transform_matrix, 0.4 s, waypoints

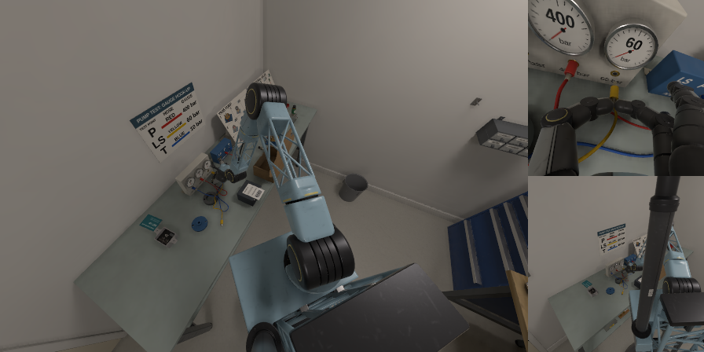R 801 201 50, 69 39 -61, 64 -72 26, 0, tips 0 -16 160, 30 94 177, 0 7 161, -30 94 177. Base. Camera 9 176 986, 56 -23 -80, -38 -93 0
matrix: 0.336 0.639 0.693 0.801 0.570 -0.723 0.391 0.201 0.750 0.263 -0.606 0.050; gripper: 0.000; thumb: 0.000 -0.016 0.160; index: 0.030 0.094 0.177; middle: 0.000 0.007 0.161; ring: -0.030 0.094 0.177
base: 0.000 0.000 0.000

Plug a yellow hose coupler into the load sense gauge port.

matrix: 0.275 0.639 0.718 0.811 0.530 -0.724 0.442 0.211 0.803 0.259 -0.537 0.052; thumb: 0.000 -0.007 0.154; index: 0.030 0.095 0.176; middle: 0.000 -0.005 0.154
